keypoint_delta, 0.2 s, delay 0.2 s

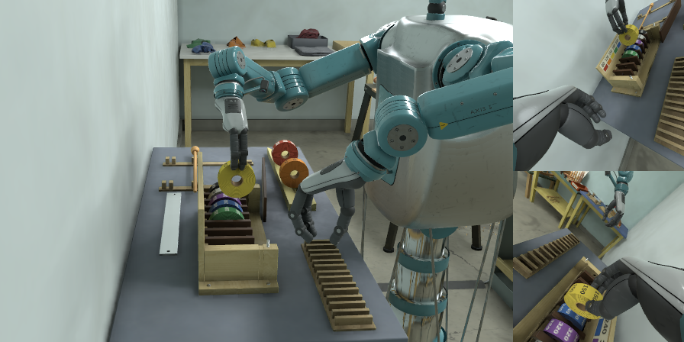R -31 401 1183, 1 100 1, 10 0 -99, 19, tips 15 28 124, 24 62 126, 6 62 125. L 116 397 824, 0 100 0, 91 0 -41, 24, tips 15 -27 124, 24 -66 125, 6 -67 126. Base. Camera 601, 1 34 94, 100 -3 0

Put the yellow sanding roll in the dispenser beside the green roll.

R488512432499500484496500514t501515496i499491497m499494497 L500500500496500502505500498t500500500i500500500m500500500 B500500500
